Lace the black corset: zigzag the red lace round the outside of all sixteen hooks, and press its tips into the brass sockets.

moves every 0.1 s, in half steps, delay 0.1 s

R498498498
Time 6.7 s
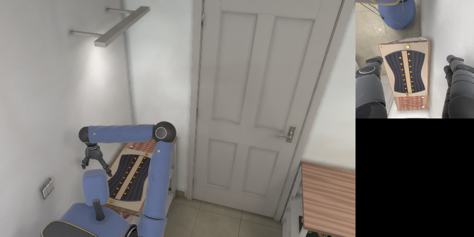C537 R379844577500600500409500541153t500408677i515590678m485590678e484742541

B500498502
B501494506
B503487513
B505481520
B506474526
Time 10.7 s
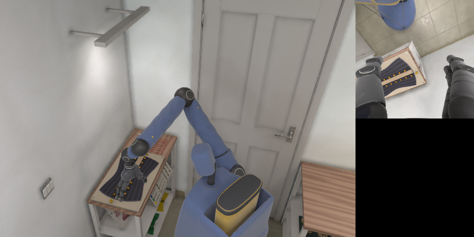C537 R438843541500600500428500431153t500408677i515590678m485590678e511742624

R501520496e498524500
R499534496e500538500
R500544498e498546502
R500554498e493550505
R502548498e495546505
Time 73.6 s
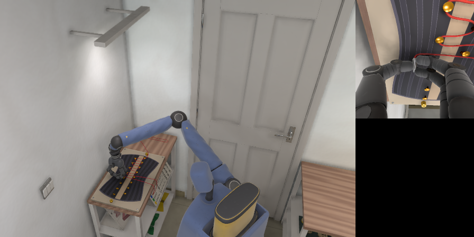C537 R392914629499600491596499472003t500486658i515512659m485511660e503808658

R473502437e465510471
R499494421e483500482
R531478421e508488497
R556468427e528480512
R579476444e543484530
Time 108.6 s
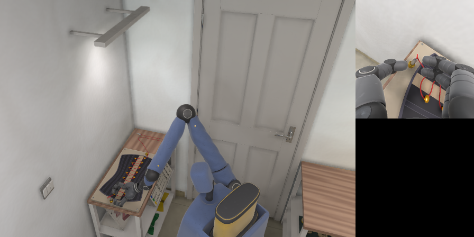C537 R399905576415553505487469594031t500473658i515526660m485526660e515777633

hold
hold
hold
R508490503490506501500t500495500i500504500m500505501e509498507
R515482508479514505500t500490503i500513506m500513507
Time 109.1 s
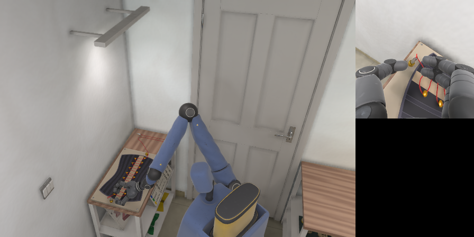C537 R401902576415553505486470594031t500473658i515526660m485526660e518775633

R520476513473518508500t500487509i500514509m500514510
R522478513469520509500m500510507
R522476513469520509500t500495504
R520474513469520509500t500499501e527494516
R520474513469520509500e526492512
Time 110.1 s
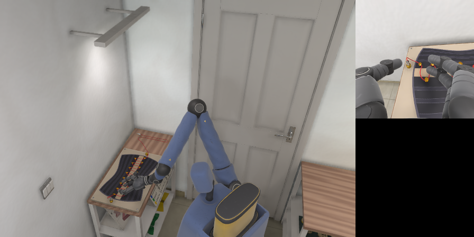C537 R412891585411544510522524595060t500458667i515541669m485540669e532772640

R511492551474528502500e523490503
R508494557474528500500e523492503
R507496562475530498500e524496511
R508498568475530496500e523500517
R506498570477530495500e523502519
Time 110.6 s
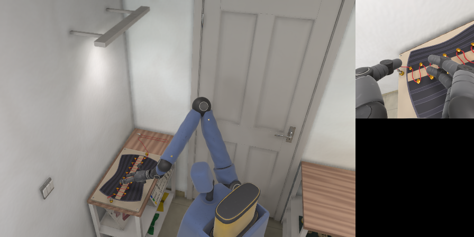C537 R415889601414547521544547577060t500458667i515541669m485540669e539770642

R506496568477530497500e523504521
R506500568475530496500e524508523
R506498570475530496500
R506498568477530495500
R506498568477530497500
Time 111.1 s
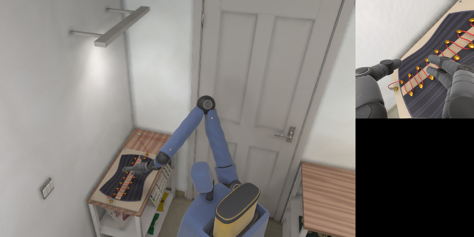C537 R417889620423556531563560549060t500458667i515541669m485540669e546771648

R506496568477530497500
R506496570475530496500e524514529
R506498570475530496500e524514527
R506498570475530498500e522518529
R506498570477530497500
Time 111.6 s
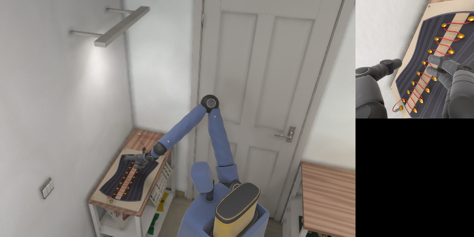C537 R419890640435566537574565514060t500458667i515541669m485540669e553774656

R506496570477530495500
R506498570475530496500
R506498570475530498500
R504498570477530497500e510522529
R502502570477530497500e503520524
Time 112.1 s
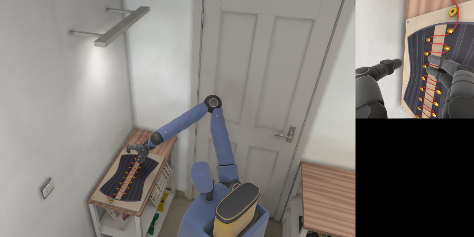C537 R422890660447577536575562478060t500458667i515541669m485540669e559780665

R500504571479532497500
R499506573480532499500
R497508573480532499500
R497512575480532499500
R497512573482534499500e483528521
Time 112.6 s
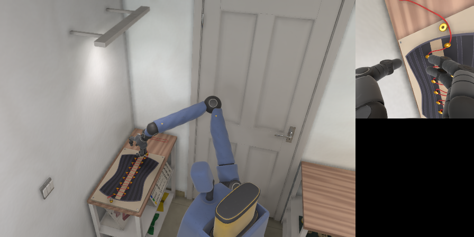C537 R422892680459585533564553445060t500458667i515541669m485540669e559787671

R495512574484534498500e478528517
R493512574484534498500e477530520
R495514576482534499500e475534522
R495514576482534499500e475534522
R495514576482532499500e471540524
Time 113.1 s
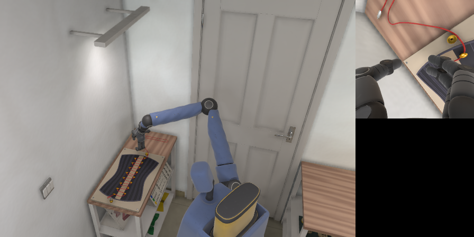C537 R421896700470591528543539419060t500458667i515541669m485540669e554794677

R495512574484532498500e471558535
R495514574484534498500e469564535
R495516576482534499500
R495514576482534499500
R497514573484534498500
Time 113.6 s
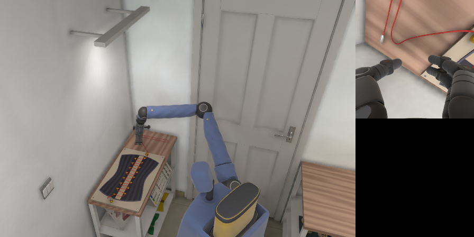C537 R420901721478596518516522404060t500458667i515541669m485540669e546807684

R495514574484534498500
R497512573484532500500
R496514571484532500500
R497512563486528498500
R495508551488524498500e433532482
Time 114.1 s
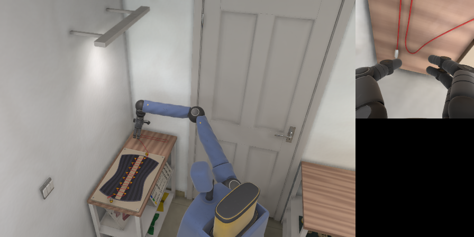C537 R419906742483598507485504401060t500458667i515541669m485540669e533818686

R497504537492518499500
R500500524496512501500
R500500512
R500498502500502500500
hold
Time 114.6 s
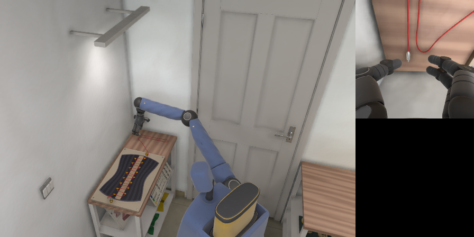C537 R419908752484599501471496404060t500458667i515541669m485540669e522824683

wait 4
R499496496
hold
hold
hold
R499522496
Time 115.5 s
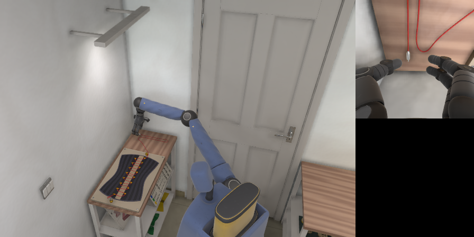C537 R418908751484599501470496405060t500458667i515541669m485540669e522824683

R497544494
R497546496
R497530496
R499516494
R499506490
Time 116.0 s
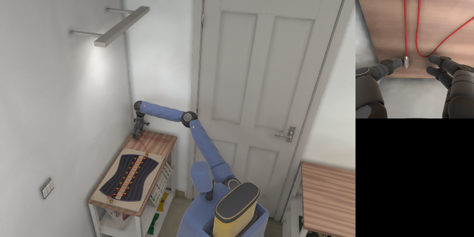C537 R418917751484599501470496405060t500458667i515541669m485540669e523828686

R498502484
R495498481
R498484488
R500468498t500502498i500497494m500496494
R502464500t500512491i500489491m500488491
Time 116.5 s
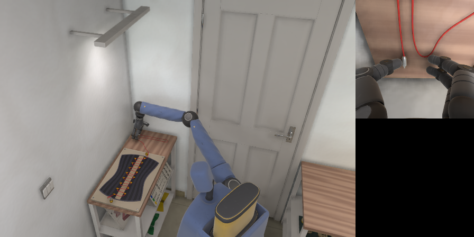C537 R417916749484599501470496405060t500458667i515540669m485540669e524827686

R502474498i500489493m500488493
R505488503502498500500i500490496m500490496
R509496509504498497500t500503498m500494499
R512500510504498497500t500502500i500494500m500495500
R509500509504498497500t500503500i500495500m500495500
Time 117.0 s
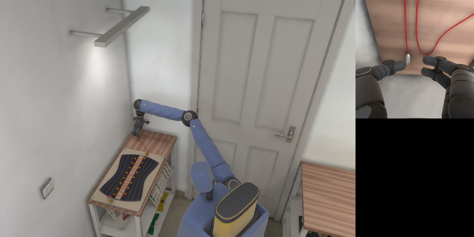C537 R418912750485599502471498404033t500470658i515526660m485525660e523825684

R511502508504498497500t500504500i500496500m500496500
R509500509504498499500t500502500i500500499m500500499
R507498505502498500500t500504499i500498499m500498499
Rt500503500i500499500m500499500
Rt500502500i500498500m500498500
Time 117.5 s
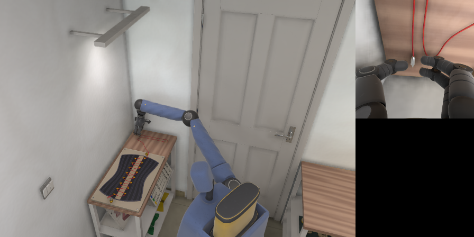C537 R421913753486599504473500404024t500475658i515521659m485521659e524825685

Rt500507497i500494498m500494498
R502500498t500501500i500499500m500499500
R502516500t500506498i500496498m500496498
R503534504500498500500t500499502i500503501m500503501
R502536502
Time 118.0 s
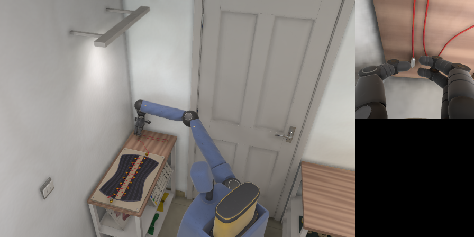C537 R421915753486599504473500404015t500480657i515517658m485517658e524826685

R502526500i500503502m500503502
R501514496
R501508496
hold
R500506498i500502502
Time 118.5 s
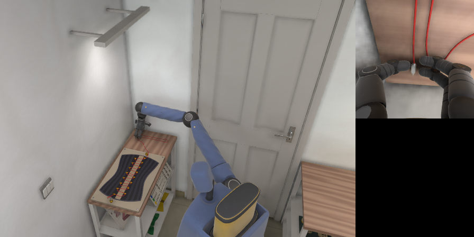C537 R421921754486599504474500403019t500479658i515519658m485521660e525829687

hold
Ri500503503
Rt500504501i500499503m500496500
Rt500505500i500497502m500495500
Rm500495500
Rt500504500i500497502m500495500
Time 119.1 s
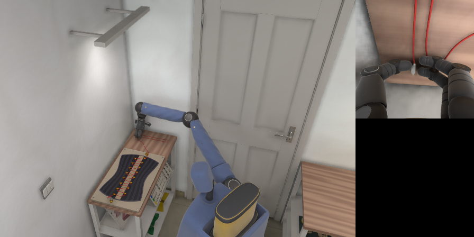C537 R421921754486599504474500403013t500482659i515518658m485517660e525829687

Ri500497502m500495500
Rt500503500i500497502m500495500
Rt500503500i500497502m500495500
Rt500499500i500497502m500500499
Ri500497502m500501499
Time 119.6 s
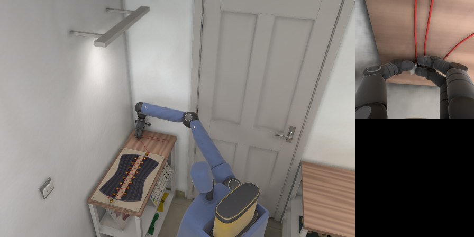C537 R421921754486599504474500403004t500486659i515514659m485511661e525829687

Ri500497502
Ri500497502
Ri500497501
Ri500497501
Ri500497501
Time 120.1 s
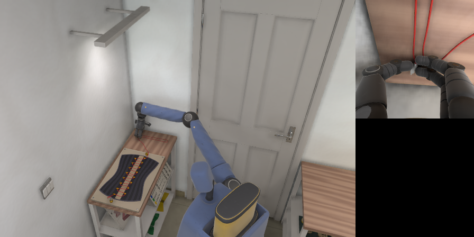C537 R421921754486599504474500403004t500484659i515510658m485512660e525829687

Ri500497502
Ri500497502
Ri500497502
Ri500497501
Ri500497501
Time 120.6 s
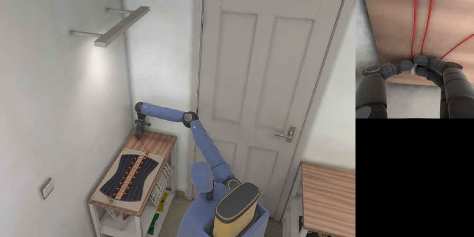C537 R421921754486599504474500403003t500484659i515506659m485513660e525829687

Ri500497501
Rt500504498i500500501m500498499
hold
hold
R502504498
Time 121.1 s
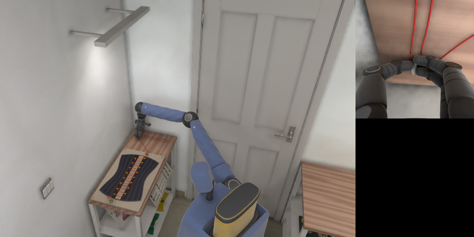C537 R421921754486599504474500403001t500485658i515506658m485513660e525829687

R502500498
R502496498i500499500
R502492498i500499500
R502482498t500503499m500497499e495496495
R499474496i500498500e491492491
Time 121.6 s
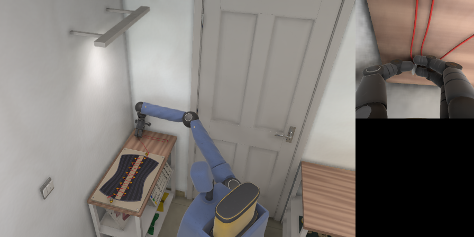C537 R421920754486599504474500403001t500486658i515506659m485512660e525829687

R499468496e486494490
R499470496t500504498
R500480498m500496499
hold
Rm500496498
